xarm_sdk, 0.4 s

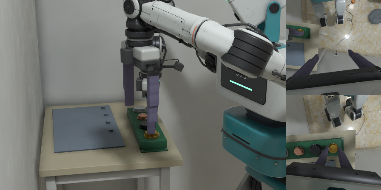R 304 -235 861, 0 0 -100, 48 88 0, 39. L 440 -16 1013, 0 0 -100, 0 100 0, 128. Base. Camera 902 1015 1414, -39 -87 -31, -91 42 -1
right.set_servo_cartesian([303.9, -235.4, 861.0, -180.0, -0.2, 151.1])
right.set_gripper_position(262)
left.set_servo_cartesian([440.3, -15.8, 1013.1, -180.0, 0.0, -179.9])
left.set_gripper_position(850)
base.move(0.0, 0.0, 0.0)

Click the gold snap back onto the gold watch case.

right.set_servo_cartesian([304.0, -235.5, 858.5, -180.0, -0.1, 151.0])
right.set_gripper_position(146)
